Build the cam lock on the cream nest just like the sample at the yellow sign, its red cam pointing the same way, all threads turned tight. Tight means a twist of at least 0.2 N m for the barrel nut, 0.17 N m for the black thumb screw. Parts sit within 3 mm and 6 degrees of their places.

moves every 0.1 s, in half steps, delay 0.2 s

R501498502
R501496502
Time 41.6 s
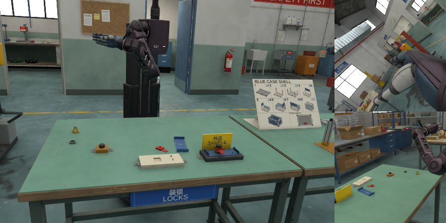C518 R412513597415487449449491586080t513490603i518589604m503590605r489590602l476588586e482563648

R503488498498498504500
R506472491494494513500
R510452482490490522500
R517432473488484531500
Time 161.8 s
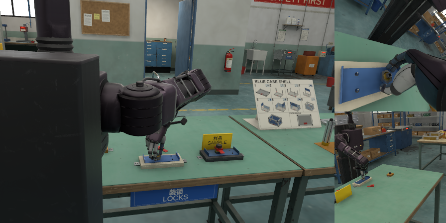C518 R498619479499600500453500412037t512515604i520564605m505564605r492533555l482533550e524541449

hold
hold
R498500497500504500500t500512500i500488500m500489500
R498500497500506500500
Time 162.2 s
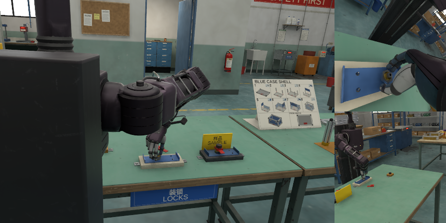C518 R498619480500600500453500412037t512515604i520564605m505564605r492533555l482533550e524540449

R498500497500508500500t500508500i500491500m500492500e514508492
R498500497502512499500t501504499i500498499m500500499e518510491
R499500498500522500500t502512497i499496498m500498498r500500498l500500498
R497500499500538500500t503518494i499493497m500495497l501500498e533510482
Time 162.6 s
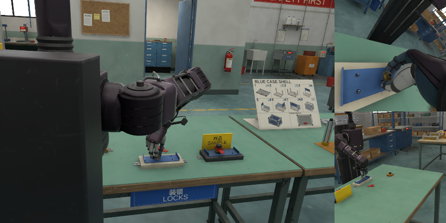C518 R498619479500600500449500414024t512520605i520557606m505557606r492533555l482533550e526541448

R497502499500570500500r500500497
R498502497500600500500t502517495i499490498m499491498l501501498
R498500497500618500500r500500498
R498500497500622500500m499491498r500500498l500500498
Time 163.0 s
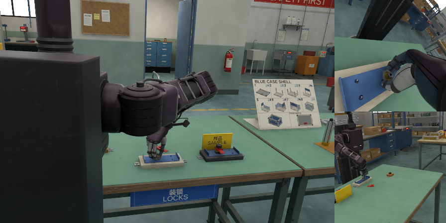C518 R498620479500600500424500435022t512522604i520557605m506557604r492533553l483533548e535542442

R499502498502624499500t504517495r500500498l500500498
R499502498502618499500e565504425
R499500498503590501500t504518495r500500498l500500498
R499500498502558503500
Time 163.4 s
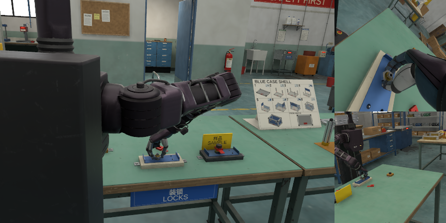C518 R498620479502600499402502520022t512522604i520556606m505557605r492533550l482534545e548540429

R499502498501536502500
R497502499500530500500r500501499l500501499
R497502499499530498500e493470507
R499502498501532497500e485462514
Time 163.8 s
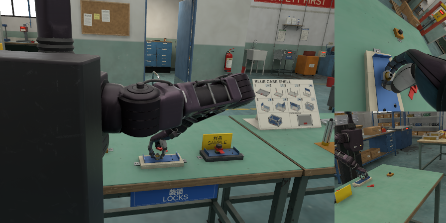C518 R498620479500600500413500548022t512522604i520557606m505557605r492533549l482533544e551537426

R499502498499532498500e489468509
R498502497500532500500r499501499l500501499e501490497
R497502495498536501500
R498502497500542500500
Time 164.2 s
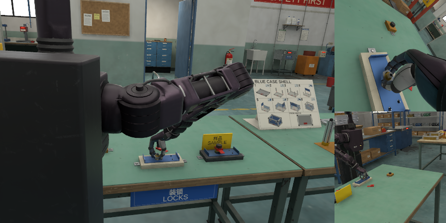C518 R498620479500600500425500566022t512522604i520556606m505557605r492534548l482534543e549532427

R499502498500546500500
R500500500502546499500t505517495i498491497r500501499
R499502498501548497500
R499502498499568498500
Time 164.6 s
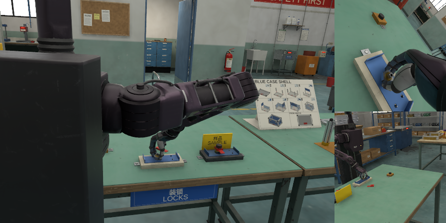C518 R498620479499600500445500583022t511522604i520556606m505557605r491535547l482535543e554542421

R499502498499598498500
R499502498500618500500e470536542
R497502499502624499500e450518568
R496502498502616499500e431484587
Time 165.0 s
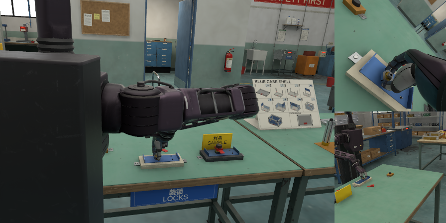C518 R498620479500600499493501600022t512522604i519557605m505557605r491536547l482535543e552549424

R494502499499608498500
R497502499498604497500
R499500498498610497500e373404592
R502500499498620497500e375426572
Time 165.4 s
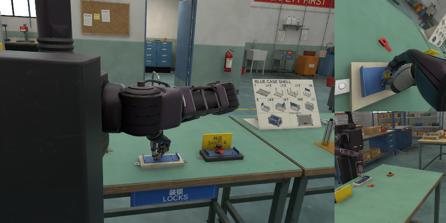C518 R498620479499600500569501572022t512523604i519557605m505557605r491536547l482535543e536541441

R502500499499624498500e395460550
R499500498499608498500e424484533
R499500498499566498500
hold
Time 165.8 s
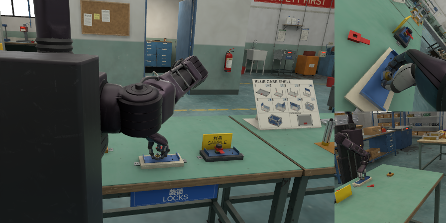C518 R498620479499600501599500512022t513522604i519557605m505557605r491536547l482535543e516531451

hold
hold
R497498499500496500500t501511498i500494499m500495498e489488502
R497496499500490500500t500502500i500499500m500499500e487480501
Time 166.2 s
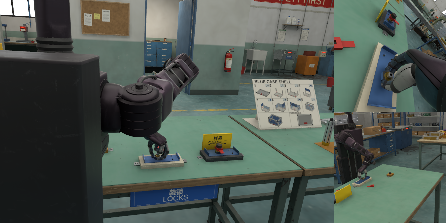C518 R498620479500600500600500492022t513522604i519557605m505556605r491536547l482535543e514531452

R497496499499476498500t500498500i500502500m500502500e484474500
R499498498499458498500t500497500i499504500m500504500
R499498498500428500500t500494500i500506500m500507500r500499501l500499501
R499498498500400500500t500494500r500498503e546484479
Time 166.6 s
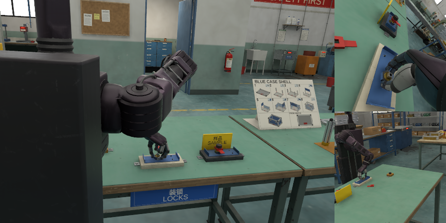C518 R498620480500600500600500503026t513520605i519559606m505558605r491536547l482535543e512527452

R498498497500382500500t500496500m500503500r500499505l500498504e572496468
R498500497500378500500r500499504l500499503e594510454
R498500497500378500500l501499505e606518440
R496498498500376500500r500501503
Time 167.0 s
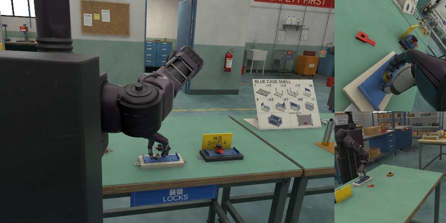C518 R498619479500600500577500564037t513515605i520564606m505564605r492534550l481534545e524526447

R497498499501378502500r500501503l501500503
R499498498501380502500
R502498499501392502500l500500501
R502498499500406500500r500499501
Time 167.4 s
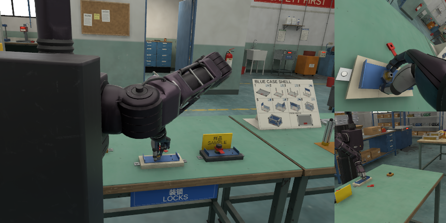C518 R498620479500600499496501600037t513514605i520564606m505564605r492535554l482533549e543529434

R500500500500418500500
R498500501501436502500
R498498501501454502500
R500498500500464500500
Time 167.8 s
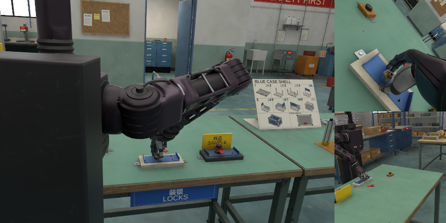C518 R498620479501600499447501585037t513514605i520564606m505564605r492534555l482533550e548531427

R500498500500466500500
R498498501502468499500e505514497
R496500500502468499500
R496500498500466500500
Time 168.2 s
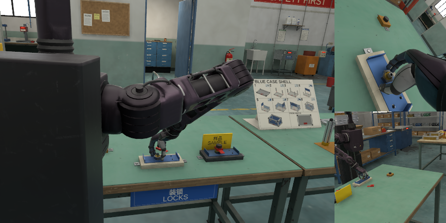C518 R498619479501600500426500567037t513514605i520564606m505564605r492534555l482533550e549531427

R499500498500452500500
R501500497500430500500
R499500498500410500500
R496498498498394501500
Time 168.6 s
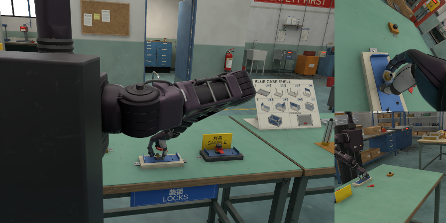C518 R498620479501600500412501547037t513514605i520564606m505564605r492534555l482533550e552542425

R496498500500382500500e449532562
R497498499500378500500
R497500499500378500500e424504575
R496500498499386498500e418486573
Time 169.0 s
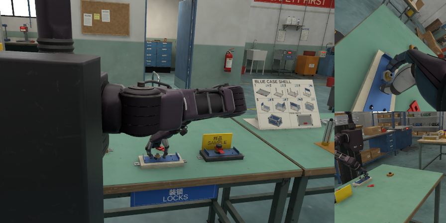C518 R498619479500600500405500469037t513514605i520564606m505564605r492534555l482533550e544549434

R496500498499396498500e403446578
R500498500501418497500
R504494502502454496500
Re474480516
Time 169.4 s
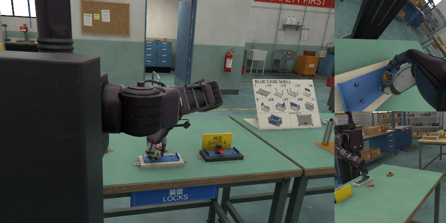C518 R498620479499600499442499419037t513514605i520564606m505564605r492534555l482533550e527543447

Re486486508
hold
Rt500505500i500494500m500495500e490492506
R499498498499502498500t500512500i500487500m500488500e492494502
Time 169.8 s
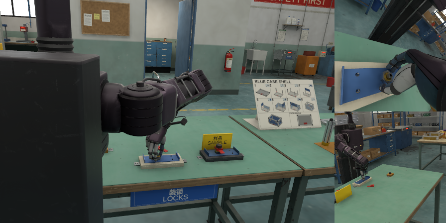C518 R498619479500600500452500412037t513514605i520564606m505564605r492534555l482533550e525542448

R499498498500506500500t500510500i500491500m500491500
R500498500500508500500t500506499i500497499m500497499
R500500500500512500500t501511497i499495498m500497498r500500498l500500498e514508492
R499500498500520500500t502518494i499492497m500493496
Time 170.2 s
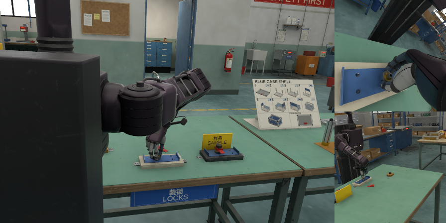C518 R498619479500600500450500413024t513520605i520557606m505556606r492534555l482533550e525541448

R497500499500536500500i499491497r500500497l501500498e533512482
R497502499502566499500t502517495i499489497m500490497l501501498
R496502498502598499500r500500498
R499500498502618499500r500500498l500500498
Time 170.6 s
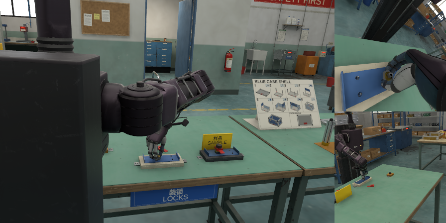C518 R498620479500600500436500423022t513523604i520557605m505557605r492534553l482533548e530543445

R499500498500622500500m499491497r500500498l500500498
R500502500500622500500
R500502500503618501500r500500498l500500498e566504424
R499500498503592501500e550512439
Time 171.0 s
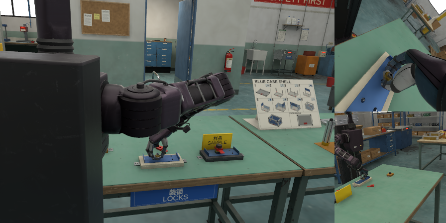C518 R498620479501600500401501488022t513522604i521557605m505557605r492534550l482534545e545540433

R500500500502562503500
R498502501501540502500r500501499l500501499
R498502501500532500500
R497500499501530497500
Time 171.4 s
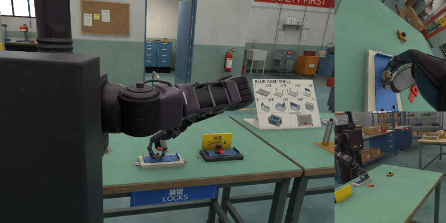C518 R498620479500600500411500546022t513522604i521557605m505556605r492534549l482534544e551540425

R500502500499532498500
R499502498500532500500r500501499e483458515
R499502498500532500500
R498502497500534500500
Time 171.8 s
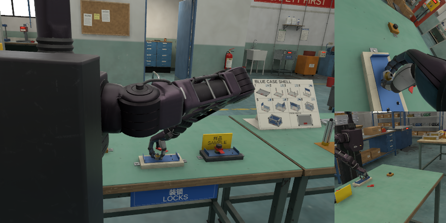C518 R498620479501600500421501561022t513522604i521557605m505556605r492534548l482535543e549532428

R499502498500538500500e525540473
R500500500500542500500
R500500500500542500500
R500500500500542500500
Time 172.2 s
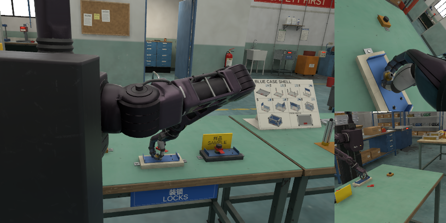C518 R498620479500600500439500580021t512522604i521556605m505556605r492535547l482535543e552537424

R500502500500548500500
R500502500499574498500
R500502500500602500500e481538526
R500502500502620499500
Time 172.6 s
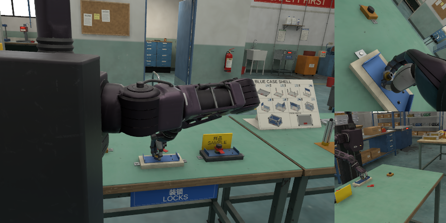C518 R498620479500600500463500593021t513522604i521556605m505556605r492535547l482535543e554545422

R499500498502620499500e447518567
R496502498500612500500e428480586
R496502498499602498500e403430599
R499502498498602497500
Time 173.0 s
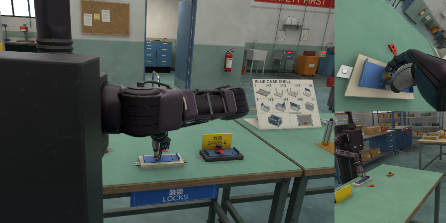C518 R498620479499600500537500593022t513522604i521557605m505556605r492535547l482535543e545548433

R502500499498612497500t503518495i498490497r499501499e372412586
R502500499499620498500e383442565
R501500497499624498500e393458547
R501500497499600498500e423478531
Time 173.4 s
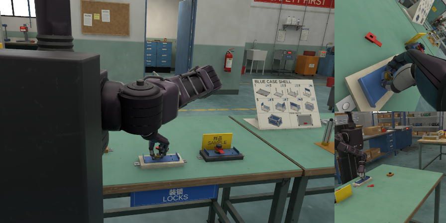C518 R498620480500600500589500546021t513522604i521556605m505556605r491536547l482535543e523533449

R499500498499556498500
hold
R498500497500502500500
hold
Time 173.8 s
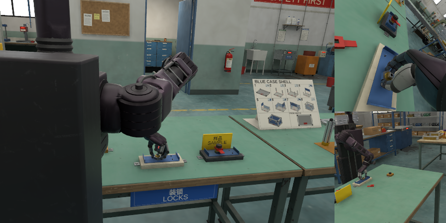C518 R498620480500600500600500493021t513522604i520556605m505556605r491536547l482535543e513530452

hold
R499498498500496500500t501514496i498493498m500494498e491488501
R499496498500490500500t500505499i499498499m500498499e487482501
R499496498499476498500t500499500i500501500m500501500
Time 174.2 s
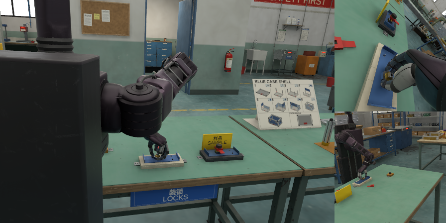C518 R498620479500600500600500493021t514522604i520556605m505556605r491536547l482535543e513529452

R499496498499458498500t500497500i501503500m500503500
R499498498500428500500t500495500i500504500m500505500
R499500498500398500500t499493500i500506500m500507500r500499503l500500501e546486479
R496498498500382500500t499495500l500498505e572496468
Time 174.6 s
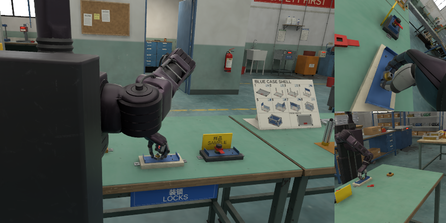C518 R498620480501600500599499513026t514519605i520559605m505558605r491536547l482535543e513526452

R496498498500378500500r500498506e594510454
R496498498498378501500t499500500r500499503l500499502e611520439
R499500498500376500500m501500500l501500501e614526426
R499498498501378502500r500500502l501500501
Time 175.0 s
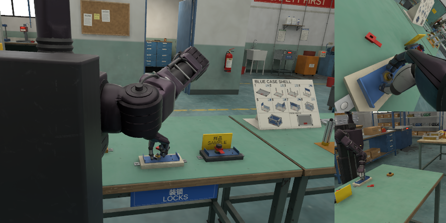C518 R498620479501600499562500579037t513514605i520564605m505564605r491534551l481533547e529527444

R499500498501380502500
R499496498501394502500l500500501
R499500498500408500500r500500502l500500502
R500500500498420501500
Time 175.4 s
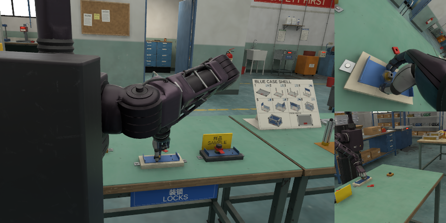C518 R498620479501600499486501599037t513514605i520564605m506564605r491534554l482533548e545530431

R501498502499436503500
R499496503501452502500
R500498500503462501500
R497500499502466499500
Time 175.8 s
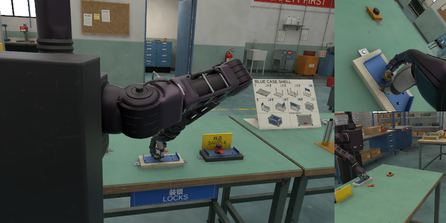C518 R498620479500600499441501580037t513514605i520564605m506564605r491534555l482533550e548531427

R498500501500468500500
R497500499500468500500
R496498498500466500500
R498500497500450500500e525574475
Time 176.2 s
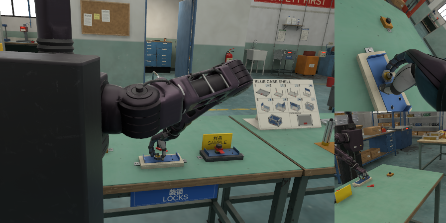C518 R498620480501600500424501565037t513514605i520564605m506564605r491534555l482533550e549533427

R499498498500430500500
R501500497500410500500
R497498499500394500500
R496498500500382500500
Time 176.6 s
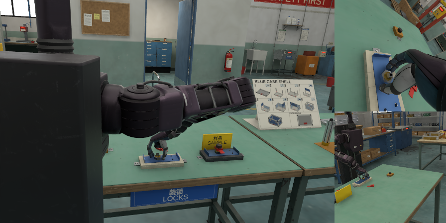C518 R499620479501600500406501534037t513514605i520564605m506564605r491534555l482533550e551546425

R496498500498378501500
R497500499500378500500e424504575
R496500498500388500500e418478576
R496500498501398497500e406438576
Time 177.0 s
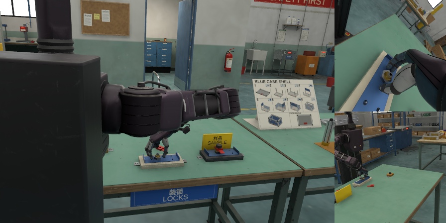C518 R498620479500600500409500459037t513514605i520564605m506564605r491534555l482533550e540551437

R500498500500418496500
R504496502501452494500
R504498500501482497500
hold
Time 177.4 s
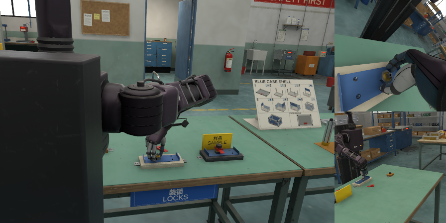C518 R498620479500600500450499413037t513514605i520564605m506564605r491534555l482533550e525542448

hold
R497498499499504498500t500504500i500497500m500497500
R496498498499506498500t500512500i500488500m500488500
R498500497502508499500t500512500
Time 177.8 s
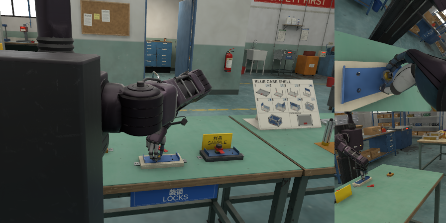C518 R499620479500600500453500412037t513514605i520564605m506564605r491534555l482533550e524542449

R499500498502512499500t500505499i499498500m500498500
R500500500500522500500t501509497i499498498m499500498r500500498l501500498
R498502501500538500500t502516495i498495498m499496497e532512483
R499502498500570500500t502516495i499492498m499494497r500500497
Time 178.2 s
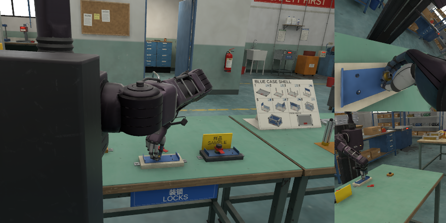C518 R498620479501600500447500415024t512521605i520558606m506557606r491534555l482533550e526542448

R498502497502600499500t502516496i499490498m500492498l501500498
R498500497502618499500m500492498r500500498
R496500498503624501500r500500498l500500498
R497500499503624501500t502516495r500500498l500500498
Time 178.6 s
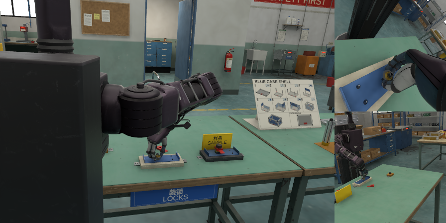C518 R498620479501600500413501451022t512523604i521557605m505557604r491534552l483533548e538542439

R497500499501618502500e565504425
R497500499501588502500i498492498r500500498l500501498e545512444
R498500501501558502500
R498500501500538500500
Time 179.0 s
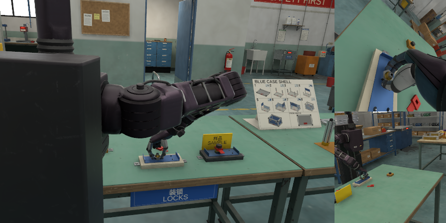C518 R498620479501600500404501528021t512523604i521557605m505557605r492534550l482533546e550541426

R498500501500532500500r500501498l500501499
R498500501500530500500
R498500501502532499500
R499500498500532500500e483460515
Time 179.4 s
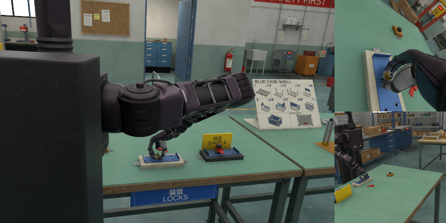C518 R498620479501600500415501553021t513523604i521557605m505557605r492534548l482534544e550537426

R496500498500532500500e499484498
R496502498498536501500r500501499l500501499
R497502499500542500500
R500500500500546500500
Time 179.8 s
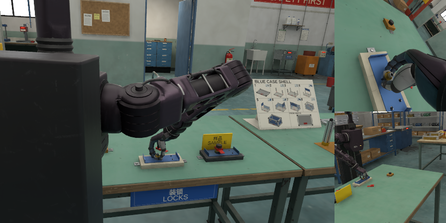C518 R498620479501600500428501569021t512523604i520557605m505557605r492535547l482535543e550533426

R500500500502546499500
R498500501502546499500
R498502501502566499500
R500502500500594500500
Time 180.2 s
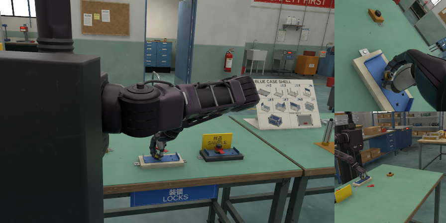C518 R498620479500600500451500587021t512523604i520557605m505557605r492536547l481535543e554543421

R500500500500616500500e470538539
R498500501500624500500e451522565
R497502499500618500500e431486587
R496502500500608500500e408440603
